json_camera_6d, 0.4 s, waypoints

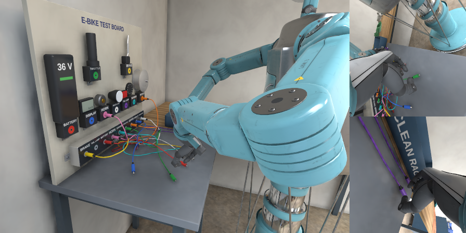R 175 102 1076, 43 89 14, 29 -28 91, 16, tips 17 23 106, 18 66 107, 6 43 74. L 17 153 640, -43 82 38, -61 4 -79, 11, tips 18 -28 107, 17 -66 108, 6 -43 74. Base. Camera 429, 4 -95 -30
{"right": {"position": [0.175, 0.102, 1.076], "rotation": [-0.855, 0.351, 0.381, 0.292, -0.280, 0.915], "gripper": 0.016, "thumb": [0.017, 0.023, 0.106], "index": [0.018, 0.066, 0.107], "middle": [0.006, 0.043, 0.074]}, "left": {"position": [0.017, 0.153, 0.640], "rotation": [0.667, 0.569, -0.481, -0.609, 0.044, -0.792], "gripper": 0.011, "thumb": [0.018, -0.028, 0.107], "index": [0.017, -0.066, 0.108], "middle": [0.006, -0.043, 0.074]}, "base": [0.000, 0.000, 0.000]}

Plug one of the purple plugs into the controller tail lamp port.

{"right": {"position": [0.176, 0.109, 1.079], "rotation": [-0.855, 0.352, 0.381, 0.292, -0.280, 0.915], "gripper": 0.006, "thumb": [0.017, 0.033, 0.103], "index": [0.019, 0.058, 0.104], "middle": [0.006, 0.043, 0.073]}, "left": {"position": [0.017, 0.153, 0.640], "rotation": [0.667, 0.569, -0.481, -0.609, 0.044, -0.792], "gripper": 0.012, "thumb": [0.018, -0.028, 0.107], "index": [0.018, -0.066, 0.107], "middle": [0.006, -0.043, 0.073]}, "base": [0.000, 0.000, 0.000]}
